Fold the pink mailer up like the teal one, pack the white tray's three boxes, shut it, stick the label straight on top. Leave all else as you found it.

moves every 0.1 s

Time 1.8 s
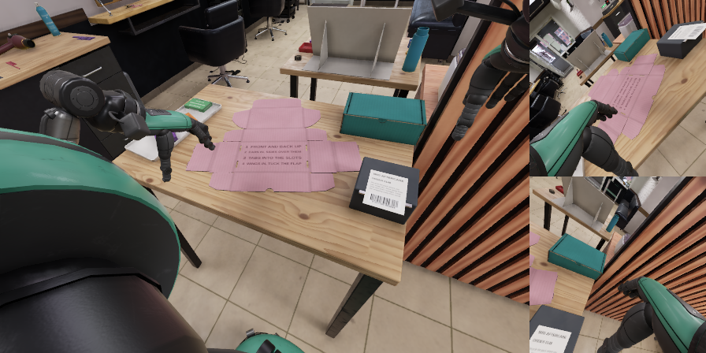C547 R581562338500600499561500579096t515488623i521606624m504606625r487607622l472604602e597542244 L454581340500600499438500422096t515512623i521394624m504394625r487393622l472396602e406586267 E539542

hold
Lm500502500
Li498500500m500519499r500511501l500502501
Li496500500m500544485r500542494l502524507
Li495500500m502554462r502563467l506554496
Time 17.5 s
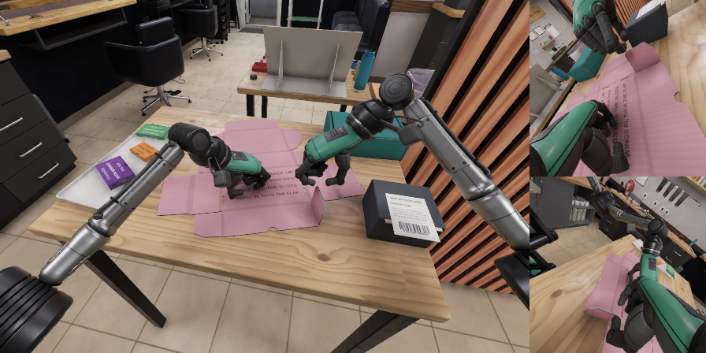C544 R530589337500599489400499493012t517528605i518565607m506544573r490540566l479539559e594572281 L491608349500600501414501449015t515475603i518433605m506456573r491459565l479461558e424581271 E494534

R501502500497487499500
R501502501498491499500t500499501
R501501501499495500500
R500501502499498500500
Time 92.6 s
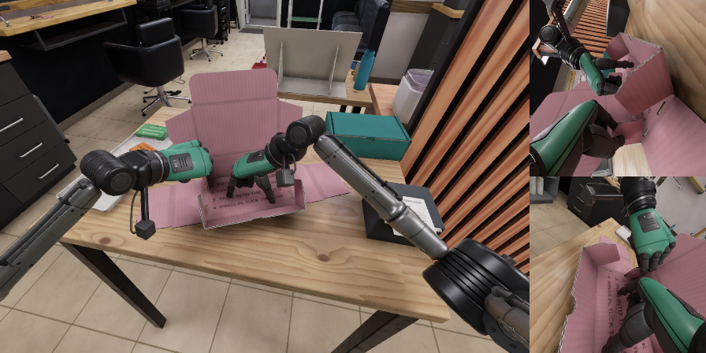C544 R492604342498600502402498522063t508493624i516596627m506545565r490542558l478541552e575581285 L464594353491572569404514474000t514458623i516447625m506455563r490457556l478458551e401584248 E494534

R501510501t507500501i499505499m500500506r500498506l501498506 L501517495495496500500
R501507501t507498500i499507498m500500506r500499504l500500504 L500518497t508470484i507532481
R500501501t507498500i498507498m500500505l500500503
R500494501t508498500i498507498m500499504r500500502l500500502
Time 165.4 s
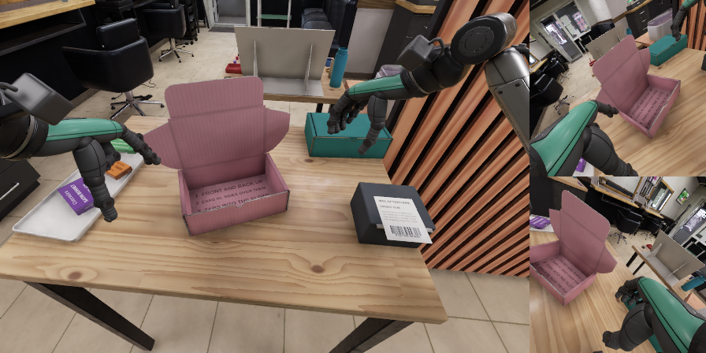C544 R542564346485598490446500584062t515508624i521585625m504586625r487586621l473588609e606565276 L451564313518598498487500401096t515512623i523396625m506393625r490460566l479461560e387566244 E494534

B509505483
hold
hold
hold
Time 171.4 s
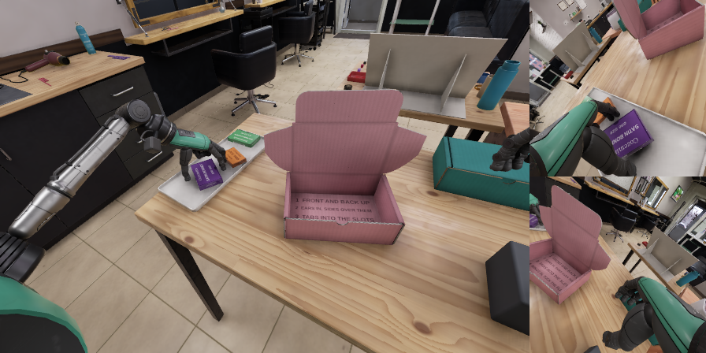C542 R591565314482598498491500600062t515508624i521585625m504586625r487586621l473588609e615565223 L452602372500600499410500456085t515503624i524404626m506403625r490460566l479461559e400570287 E522533

hold
L500499499
Lt500495500i500503500m500505500
hold
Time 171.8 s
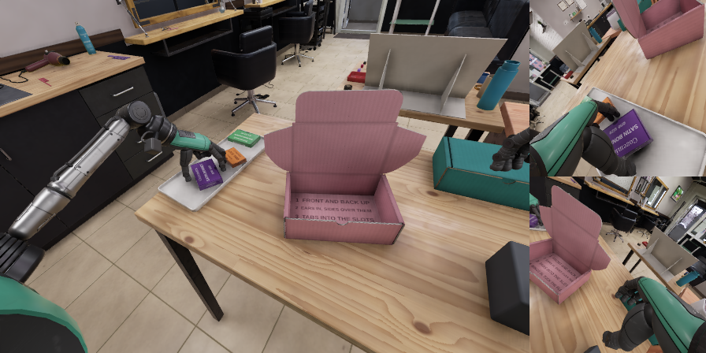C542 R591565314482598498491500600062t515508624i521585625m504586625r487586621l473588609e615565223 L452602372500600500410500456080t515500625i524406626m506406625r490460566l479461559e400570287 E522533

Lt500496500i500503500m500505500
Lt500496500i500503500m500505500
Lt500496500m500505500
Lt500496500i500503500m500505500
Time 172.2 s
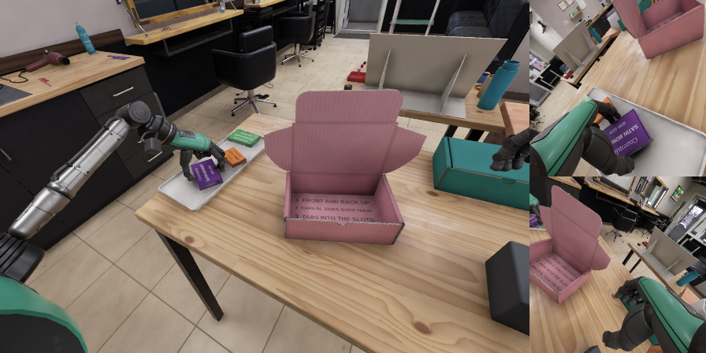C542 R591565314482598498491500600062t515508624i521585625m504586625r487586621l473588609e615565223 L452602372500600500410500456070t515495625i524409626m506412625r490460566l479461559e400570287 E522533

Lt500496500i500503500m500505500
Lt500496500m500505500
Lt500496500i500503500m500505500
Lt500501500m501500500
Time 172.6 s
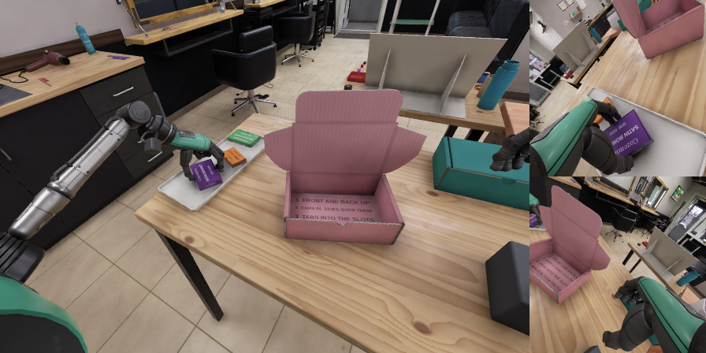C542 R591565314482598498491500600062t515508624i521585625m504586625r487586621l473588609e615565223 L452602372500600500410500456064t515493624i524413626m506416626r490460566l479461559e400570287 E522533

Li500503500m500499500
Li500503500
hold
Li500503500
Li500503500
Li500504500
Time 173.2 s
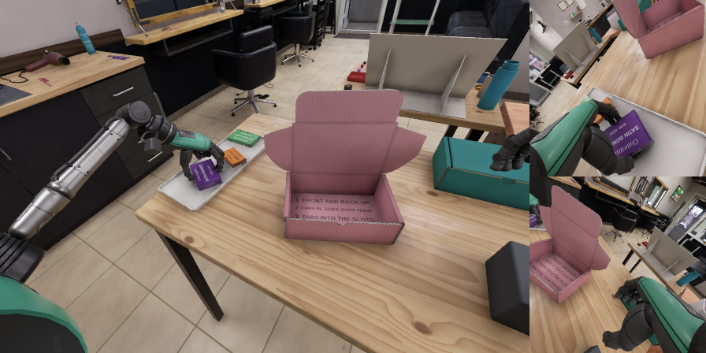C542 R591565314482598498491500600062t515508624i521585625m504586625r487586621l473588609e615565223 L452602372500600500410500456064t515495624i524417626m506415625r490460566l479461559e400570287 E522533

Lt500496500i500500499m500502500
Lt500490500i499501499m500504499r500500498l500500498
Lt501487500i499503500m500506499r500500497l501500497
Li499505500r500500497
Lt500489499i500508500m500507499r500500497l501499497
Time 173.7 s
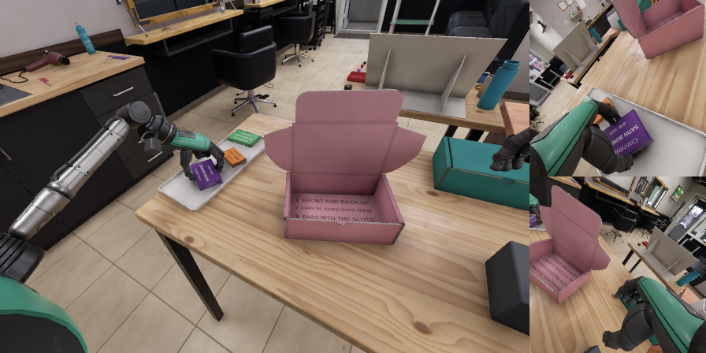C542 R591565314482598498491500600062t515508624i521585625m504586625r487586621l473588609e615565223 L452602372500600500410500456060t515491625i523416625m506416625r490460563l479461556e400570287 E522533

Lr500500497
Li500507500r500500497l500500498
Lr500500497l500500498
hold
Lr500499498l500499498
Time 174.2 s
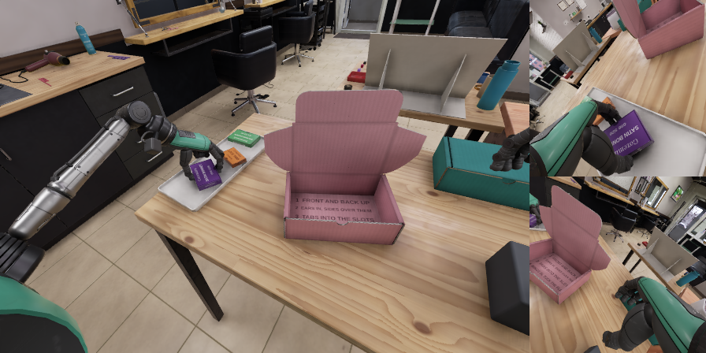C542 R591565314482598498491500600062t515508624i521585625m504586625r487586621l473588609e615565223 L452602372500600500410500456060t515492624i524418626m506417625r490460558l479460553e400570287 E522533

hold
hold
Lr499499499l500499499
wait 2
Lr500499499
hold
L500499500
hold
L500499500t501488499r500499499
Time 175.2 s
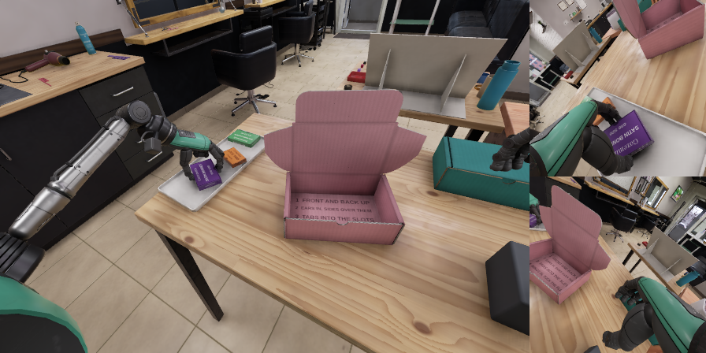C542 R591565314482598498491500600062t515508624i521585625m504586625r487586621l473588609e615565223 L452602372500600500410500456060t515492624i524418626m506417625r490458556l478458551e400570287 E522533

L500499500
hold
L500497500
L500489500
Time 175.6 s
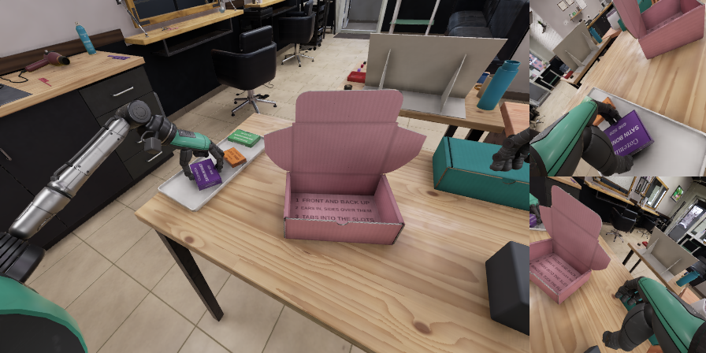C542 R591565314482598498491500600062t515508624i521585625m504586625r487586621l473588609e615565223 L452602372500600500410500456060t515492624i524417626m506417625r490457556l478458551e400570287 E522533

L500478500
L501466498
L504458495500501500500
L512456488500504500500
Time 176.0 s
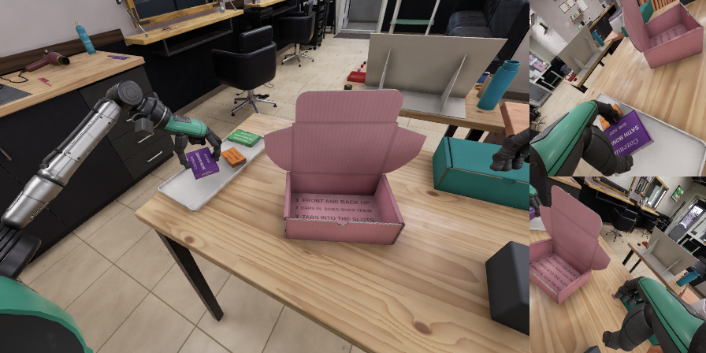C542 R591565314482598498491500600062t515508624i521585625m504586625r487586621l473588609e615565223 L452589371500600500410500456060t515492624i524417626m506417625r490457556l478458551e399566289 E522533

L520462480500507500500
L528475471500510500500
L533487465500512500500
L536495462500513500500
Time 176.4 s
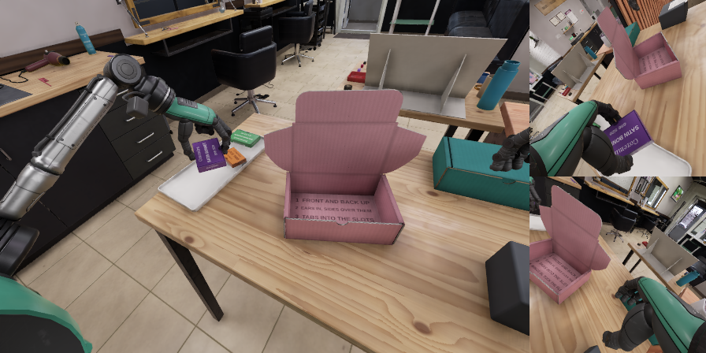C542 R591565314482598498491500600062t515508624i521585625m504586625r487586621l473588609e615565223 L463578360500600500405500468060t515492624i524417626m506417625r490457556l478458551e399565291 E522533

L537497462500513500500
L537499462499512499500
L537499462499512499500
L536499462499513499500
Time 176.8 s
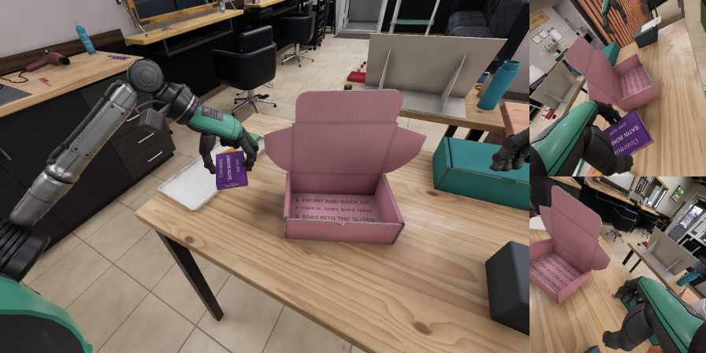C542 R591565314482598498491500600062t515508624i521585625m504586625r487586621l473588609e615565223 L478578344500600500401500486060t515492624i524417626m506417625r490457556l478458551e402568291 E522533

L537498462500513500500
L539499465500512500500
L542500470499511499500
L546500480499509499500
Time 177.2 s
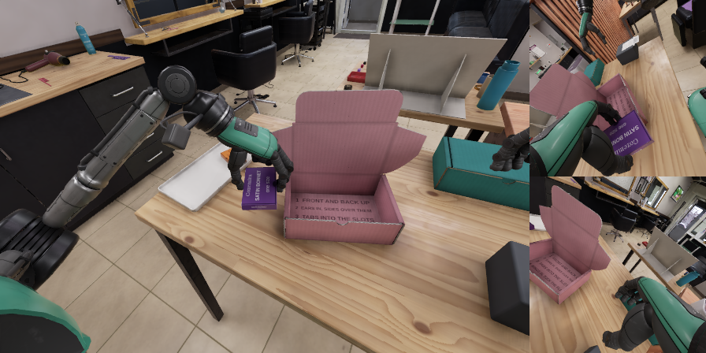C542 R591565314482598498491500600062t515508624i521585625m504586625r487586621l473588609e615565223 L495578330500600500400500504060t515492624i524417626m506417625r490457556l478458551e410571296 E522533

L549502489500506500500
L551503500500503500500
L550504507500502499500
L547504511
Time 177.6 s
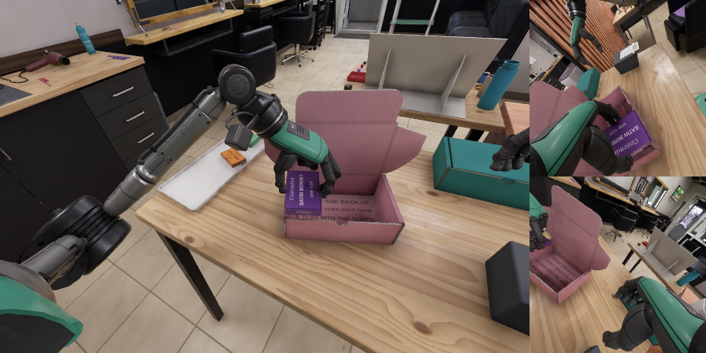C542 R591565314482598498491500600062t515508624i521585625m504586625r487586621l473588609e615565223 L515579329499600500401499510060t515492624i524417626m506417625r490457556l478458551e427573304 E522533

L543504512
L535503510
L525502507
L512500504
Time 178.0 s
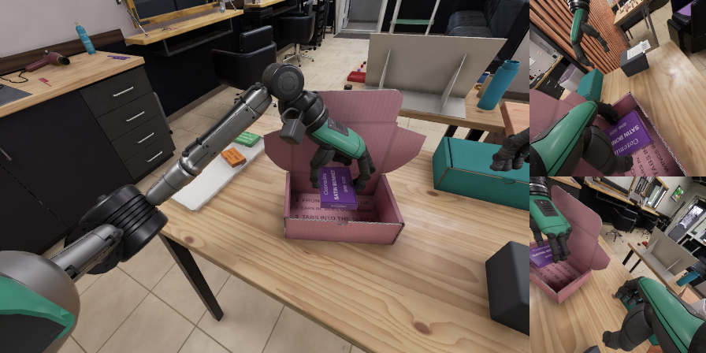C542 R591565314482598498491500600062t515508624i521585625m504586625r487586621l473588609e615565223 L530581333499600500401499511060t515492624i524417626m506417625r490457556l478458551e440572307 E522533

L503500502
hold
hold
L500499500
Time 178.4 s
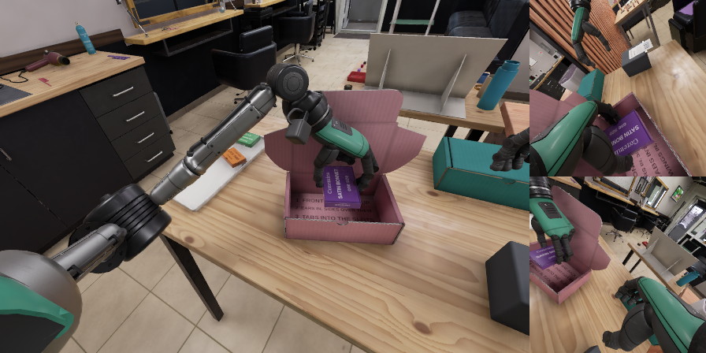C542 R591565314482598498491500600062t515508624i521585625m504586625r487586621l473588609e615565223 L532581333500600500401500510060t515492624i524417626m506417625r490457556l478458551e441572307 E522533

hold
L500505500
L499515499
L499525499t502488500
L500530500
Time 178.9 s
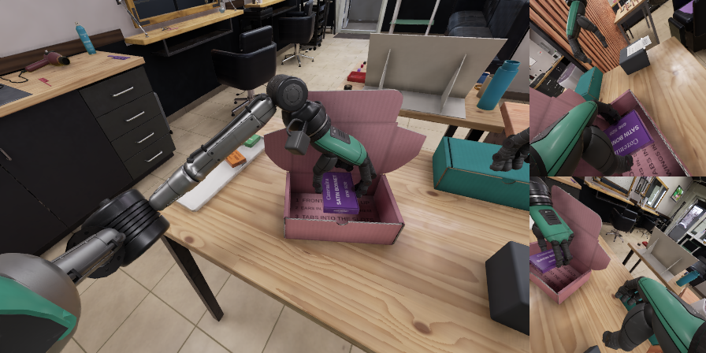C542 R591565314482598498491500600062t515508624i521585625m504586625r487586621l473588609e615565223 L531586333500600500401500510060t515492624i524417626m506417625r490457556l478458551e440575306 E522533

L500532500
L500532499
L500528499
L500521500
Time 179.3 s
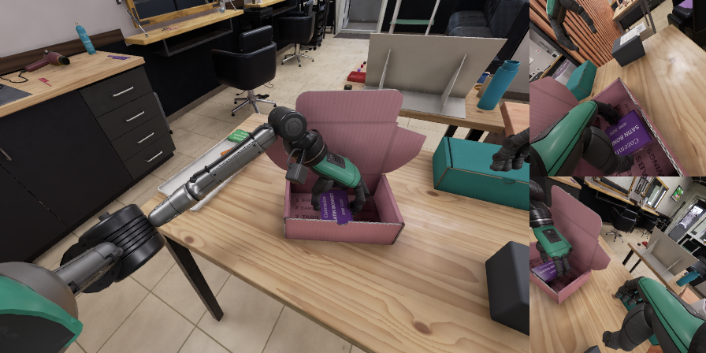C542 R591565314482598498491500600062t515508624i521585625m504586625r487586621l473588609e615565223 L532600333500600500401500510060t516492624i524417626m506417625r490457556l478458551e438579302 E522533

L499512500
L499505500500499500500t499488499
hold
hold
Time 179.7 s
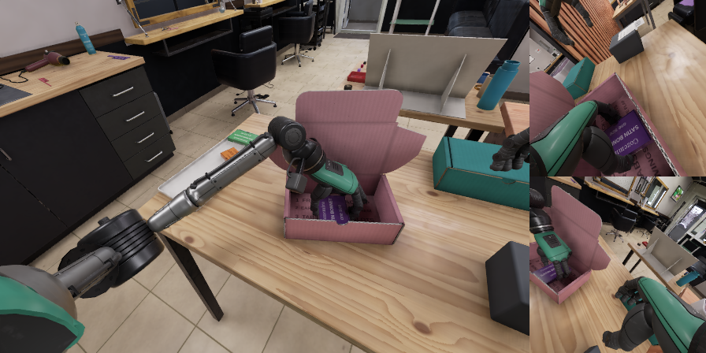C542 R591565314482598498491500600062t515508624i521585625m504586625r487586621l473588609e615565223 L531603333500600500400500510060t515492624i524417626m506417625r490457556l478458551e437580301 E522533

L500500500t500491500i500504500m500504500
Lt500497500i500501500m500501500
Lt501501500i500499500m500499500
Lt501501500i500499500
Lt500502500i500498500m500498500
Lt500502500i500498500m500498500
Lt500505500i500494500m500494500r500501501l500501501
Lt500505500i500493500m500493500r500501502l501502503
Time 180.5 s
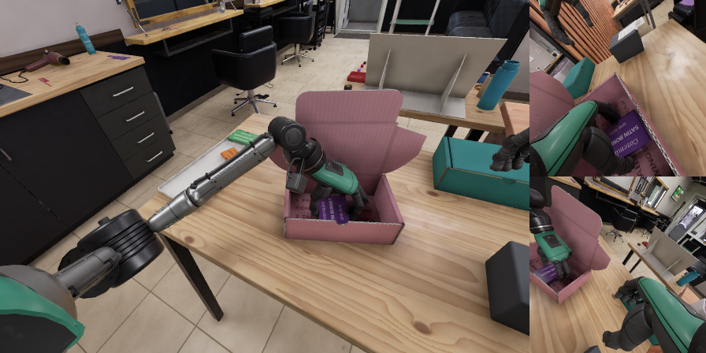C542 R591565314482598498491500600062t515508624i521585625m504586625r487586621l473588609e615565223 L532603333500600500400500510068t515496624i524413626m506413625r490457556l478459551e437580301 E522533

Lr500502506l501502505
Lt500501500r500501504
L500499500r500502504
L500496500r500502503l500500502
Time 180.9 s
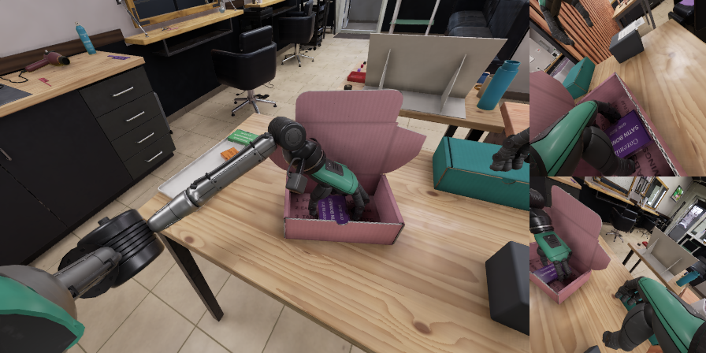C542 R591565314482598498491500600062t515508624i521585625m504586625r487586621l473588609e615565223 L532603333500600500400500510077t515499624i524408626m506408625r490460561l479461556e437580301 E522533

L500491500r500501503
L500479498l500500502
L499466497t500496500i500502500m500503500r500499502l500500502
L494457495t500494500i500504500m500505500r500499502
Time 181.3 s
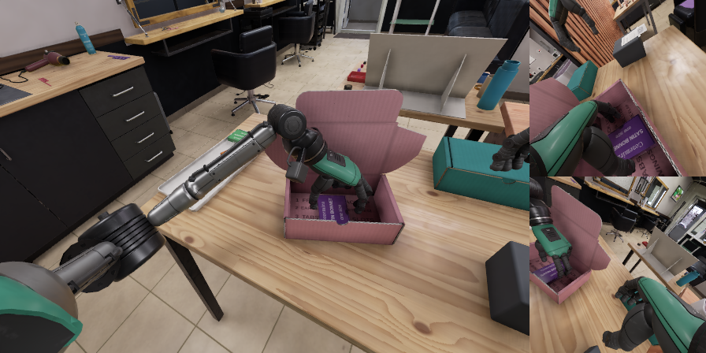C542 R591565314482598498491500600062t515508624i521585625m504586625r487586621l473588609e615565223 L531595333500600500400500509075t515498624i524408626m506408625r490460565l479461558e438578303 E522533

L486455495m500505500
L470466496t499499500i500499500m500501500
L457480496t500494500i499501500m500502500r500500499
L449492497t500499500i500501500m500501500r499500500
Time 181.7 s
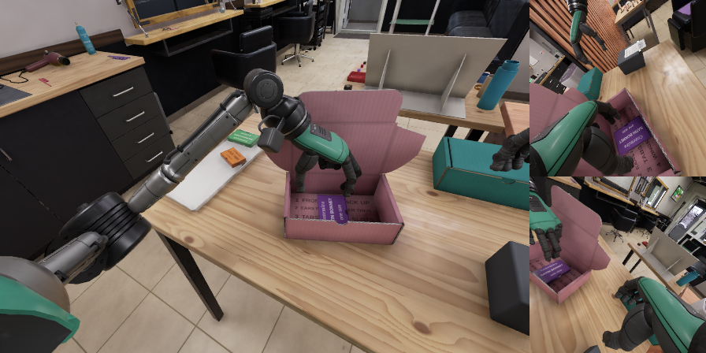C542 R591565314482598498491500600062t515508624i521585625m504586625r487586621l473588609e615565223 L520581331500600500400500509067t515493624i524410626m506413625r490460566l478461559e431574304 E522533

L447498497t500497500i500501500m500502500
L446500497t500502500i500502500m500500499r500500501
L447500498m500499500
L447500501500499501500m500499500
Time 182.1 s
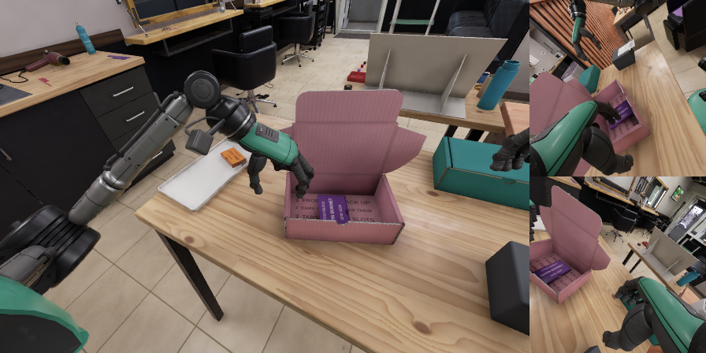C542 R591565314482598498491500600062t515508624i521585625m504586625r487586621l473588609e615565223 L498580329501600500400501509064t515492624i524413626m506413625r490460566l478461559e412572296 E522533

L448501506500497501500
L456501519499492501500
L465501532499487501500
L476501541500483500500
